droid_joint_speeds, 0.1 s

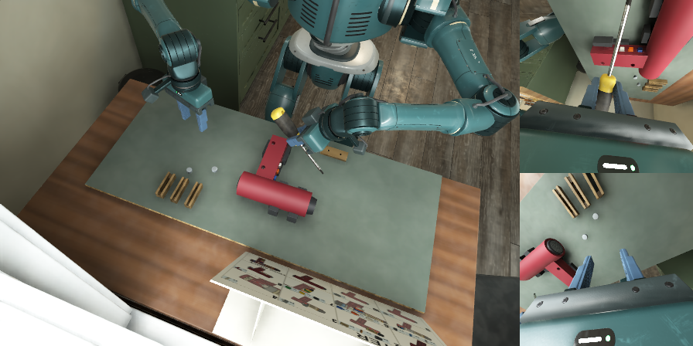R joints 99 48 -92 96 -83 93 67, 485 -233 160, 1 3 -100, -33 -94 -3, 48. L joints 84 33 -79 96 -67 73 -46, 440 15 161, -19 -57 -80, 96 -27 -3, 27. Torso joints 345. Base. Camera 973 99 839, -51 -16 -85, -36 93 3

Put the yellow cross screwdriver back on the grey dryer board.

[0.00, -0.01, -0.02, -0.01, -0.04, 0.00, 0.00, 0.56, 0.11, 0.33, -0.28, 0.09, -0.36, 0.29, 0.29, 0.83, 0.000, 0.000, 0.000, 0.00]
